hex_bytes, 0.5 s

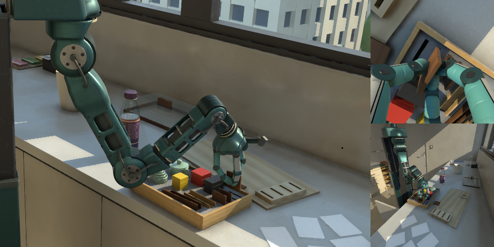R 182 705 1462, 14 99 -1, -66 9 -75, 2, tips 0 -14 152, 6 4 152, -6 4 150. Base. Camera 1663, 2 35 94, 100 -7 0

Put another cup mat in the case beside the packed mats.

7F081189D800800800FFF80080080080080080080D800800800800800
